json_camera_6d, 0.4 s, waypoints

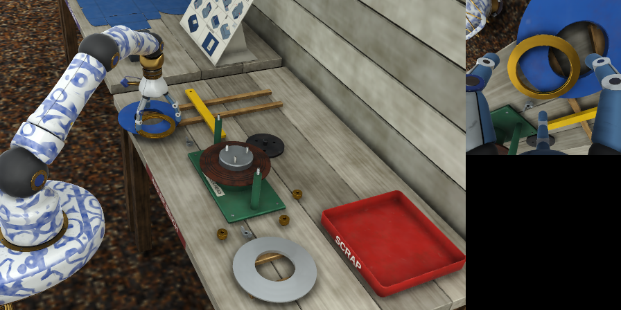R -253 -128 1778, -4 80 60, 57 -48 67, 136, tips 0 -77 147, 64 37 147, -67 37 147. Base. Camera 1063, 6 -79 -61
{"arm": {"position": [-0.253, -0.128, 1.778], "rotation": [-0.821, -0.371, 0.434, 0.569, -0.479, 0.668], "gripper": 0.136, "thumb": [0.000, -0.077, 0.147], "index": [0.064, 0.037, 0.147], "middle": [-0.067, 0.037, 0.147]}, "base": [0.000, 0.000, 0.000]}

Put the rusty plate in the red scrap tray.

{"arm": {"position": [-0.227, -0.161, 1.683], "rotation": [-0.911, 0.139, 0.388, 0.268, -0.516, 0.813], "gripper": 0.142, "thumb": [0.000, -0.082, 0.147], "index": [0.070, 0.041, 0.147], "middle": [-0.071, 0.040, 0.147]}, "base": [-0.001, 0.000, 0.000]}
